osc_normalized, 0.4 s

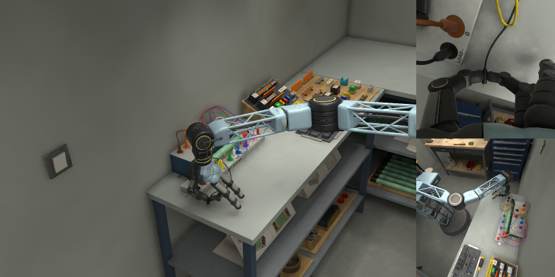R 864 244 22, -5 -3 -100, -96 -29 5, 4, tips 0 -16 158, 30 115 165, 0 11 160, -30 114 165. Base. Camera 131 1331 1099, 47 -71 -52, -86 -51 -7

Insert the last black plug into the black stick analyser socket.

[-0.001, 0.002, 0.075, 0.000, 0.000, 0.000, 1.00, 0.000, 0.000, 0.000, 0.000, -0.060, 0.038, 0.000, 0.000, 0.000, 0.000, -0.061, 0.039, 0.000, 0.000, 0.000]
